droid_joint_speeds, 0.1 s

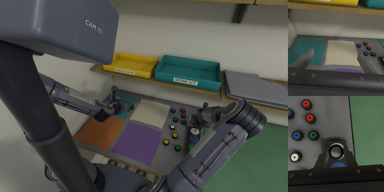R joints 20 41 10 94 -55 20 29, 596 -307 81, 47 0 -88, 0 -100 -1, 37. L joints -35 10 -4 138 -126 41 130, 452 104 283, 90 -6 -44, -7 -100 0, 110. Torso joints 468. Base. Camera -117 -180 819, 74 24 -62, 32 -95 1

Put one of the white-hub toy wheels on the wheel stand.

[-0.04, 0.05, -0.07, 0.00, -0.04, -0.06, 0.06, 0.75, 0.00, 0.00, 0.00, 0.00, 0.00, 0.00, 0.00, 0.00, 0.000, 0.000, 0.000, 0.00]
